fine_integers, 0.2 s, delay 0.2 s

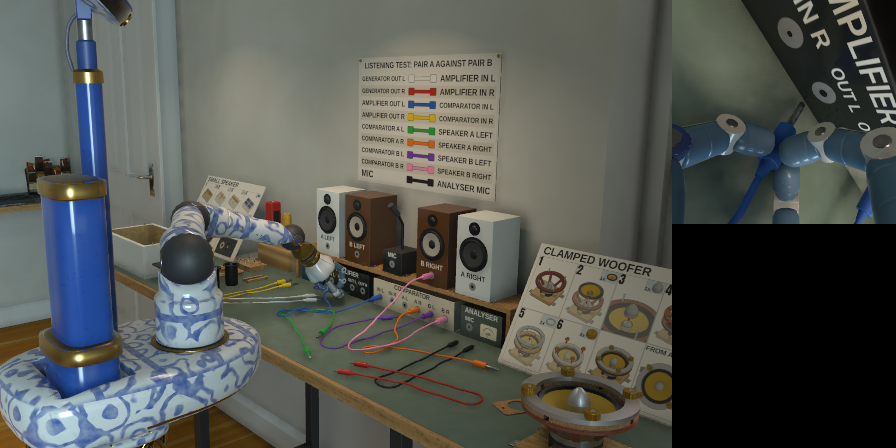R 709 284 30, 67 -4 -74, 33 -88 34, 8, tips 0 -16 133, 5 3 130, -13 9 133. Base. Camera -591 -1249 642, 63 75 -20, 77 -64 0
70852,28446,2968,26738,6477,10182,842,0,-1555,13295,464,309,12975,-1259,905,13312,0,0,0

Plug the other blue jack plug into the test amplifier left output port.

69848,28469,4473,26741,6472,10192,0,0,-1121,12994,435,303,12982,-933,234,12981,25,1,-1
